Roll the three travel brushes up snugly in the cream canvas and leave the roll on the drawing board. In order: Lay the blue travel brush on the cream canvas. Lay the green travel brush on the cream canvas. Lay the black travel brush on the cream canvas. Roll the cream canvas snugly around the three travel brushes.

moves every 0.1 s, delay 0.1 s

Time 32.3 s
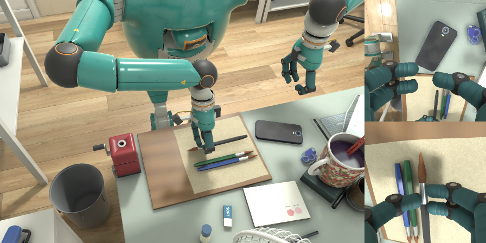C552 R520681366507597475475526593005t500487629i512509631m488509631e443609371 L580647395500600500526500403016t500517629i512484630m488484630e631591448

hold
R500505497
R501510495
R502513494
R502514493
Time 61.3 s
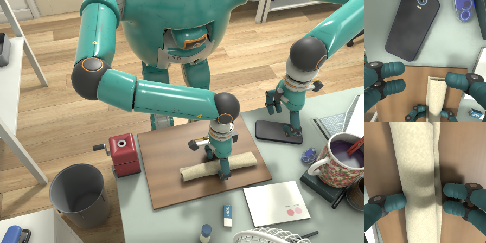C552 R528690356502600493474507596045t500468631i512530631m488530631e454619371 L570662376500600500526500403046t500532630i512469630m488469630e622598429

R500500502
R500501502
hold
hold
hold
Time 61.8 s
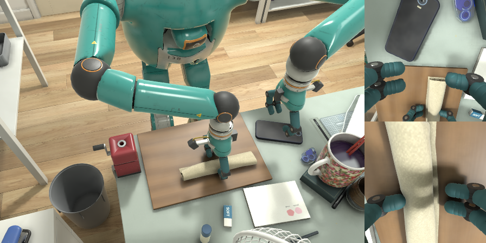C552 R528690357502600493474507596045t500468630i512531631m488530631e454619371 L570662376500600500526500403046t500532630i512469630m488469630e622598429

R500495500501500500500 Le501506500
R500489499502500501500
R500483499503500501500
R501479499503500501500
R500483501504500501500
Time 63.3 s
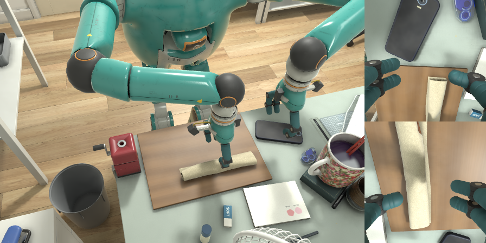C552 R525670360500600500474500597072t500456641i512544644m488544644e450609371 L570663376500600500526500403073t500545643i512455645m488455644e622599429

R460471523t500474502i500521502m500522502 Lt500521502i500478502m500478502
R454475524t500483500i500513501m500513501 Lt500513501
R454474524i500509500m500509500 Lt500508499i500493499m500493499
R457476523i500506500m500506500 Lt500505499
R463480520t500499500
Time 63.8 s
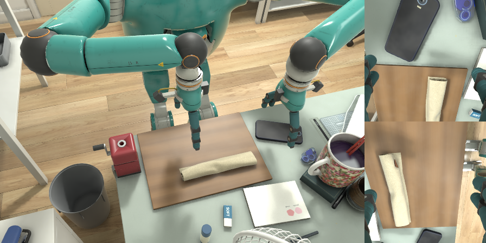C552 R503654372501600499474501597126t500426646i512570647m488571647e425601376 L570662376500600500526500403126t500573646i512428647m488428647e622599429

R473486514m500502500 Lm500499500
R482490509e484493509
R491495505e493493506
Re499497502
hold
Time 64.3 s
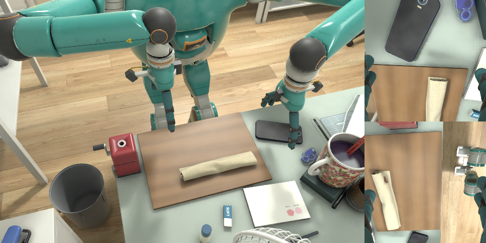C552 R492648378500600500474500597126t500425646i512574647m488574647e417597380 L570662376500600500526500403126t500575645i512426647m488426647e622600429

hold
hold
hold
hold
hold
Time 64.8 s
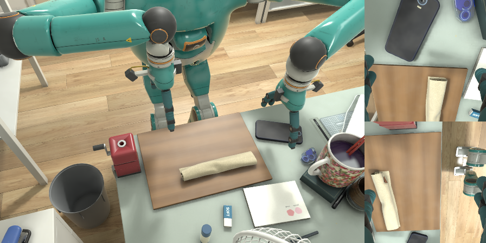C552 R492648378500600500474500597126t500425646i512574647m488574647e417597380 L570662376500600500526500403126t500575645i512426647m488426647e622600429

hold
hold
hold
hold
hold
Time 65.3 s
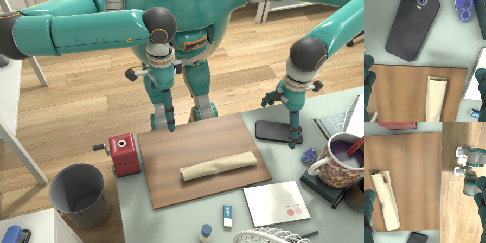C552 R492648378500600500474500597126t500425646i512574647m488574647e417597380 L570662376500600500526500403126t500575645i512426647m488426647e622600428

done
